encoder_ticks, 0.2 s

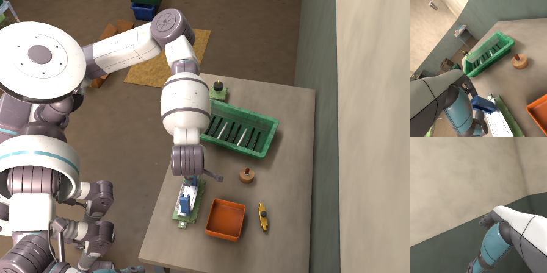R joints 22 53 83 144 56 -95 76, 404 -606 328, 85 5 -53, 27 -90 35, 119, tips 21 -14 152, 30 130 154, 6 130 155. L joints 150 -2 -102 99 113 -112 161, 543 -160 90, -21 4 -98, -35 -93 4, 21, tips 25 -30 134, 25 -87 136, 9 -55 86. Torso joints 285. Base. Camera 488 -842 1122, 10 62 -78, 99 -15 0
2296,2650,2997,3684,2683,963,2914,119,21,-14,152,30,130,154,6,130,155,3750,2028,893,3178,3332,778,3878,21,25,-30,134,25,-87,136,9,-55,86,285,0,0,2048

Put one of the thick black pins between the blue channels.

2296,2651,2998,3684,2683,963,2914,119,21,-14,152,30,130,154,6,130,155,3750,2028,893,3178,3332,778,3878,20,25,-30,133,26,-87,136,9,-55,91,285,0,0,2048
